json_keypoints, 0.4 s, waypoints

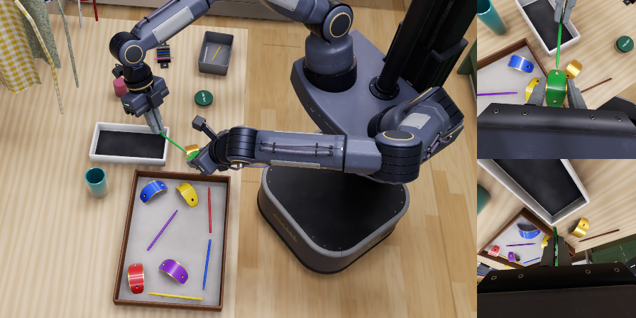R 624 -199 122, -2 43 -90, -96 -26 -10, 5. L 589 -68 120, 14 -55 -82, -96 -27 1, 34. Camera 991 522 1270, -36 -39 -85, -80 59 6
{"right": {"points": [626.1, -250.3, 230.2, 635.6, -196.1, 122.9, 612.0, -202.4, 120.4]}, "left": {"points": [571.8, -1.9, 218.9, 562.5, -75.6, 120.8, 614.9, -61.1, 120.0]}}

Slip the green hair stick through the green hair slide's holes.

{"right": {"points": [626.4, -250.5, 230.2, 633.7, -196.8, 122.7, 614.4, -202.0, 120.7]}, "left": {"points": [594.4, -90.6, 219.5, 602.7, -159.2, 120.9, 621.9, -153.9, 120.9]}}
